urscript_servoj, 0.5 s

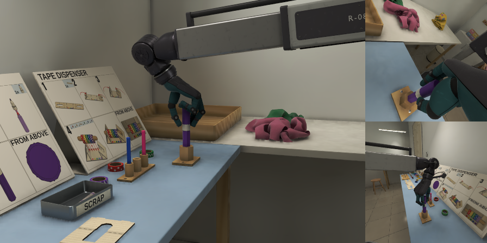R joints 16 83 238 -22 -112 142, 638 -254 918, 2 -1 -100, -94 -33 -2, 24, tips 15 29 121, 24 67 123, 6 68 122, -7 29 65, -17 31 57. Torso joints 707. Base. Camera 516 857 1117, 12 -98 -17, -99 -12 -1
servoj([0.2874, 1.4508, 0.238, -0.3852, -1.9481, 2.4718])
rq_move(189)
set_thumb([0.015, 0.029, 0.121])
set_index([0.024, 0.067, 0.123])
set_middle([0.006, 0.068, 0.122])
set_ring([-0.007, 0.029, 0.065])
set_little([-0.017, 0.031, 0.057])
set_torso([0.707])
set_base([0.000, 0.000, 0.0000])

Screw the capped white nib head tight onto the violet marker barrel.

servoj([0.2328, 1.4273, 0.132, -0.6535, -1.4086, 1.6032])
rq_move(175)
set_thumb([0.015, 0.025, 0.122])
set_index([0.023, 0.069, 0.123])
set_middle([0.006, 0.069, 0.123])
set_ring([-0.009, 0.031, 0.075])
set_little([-0.017, 0.032, 0.069])
set_base([0.000, 0.000, -0.0001])
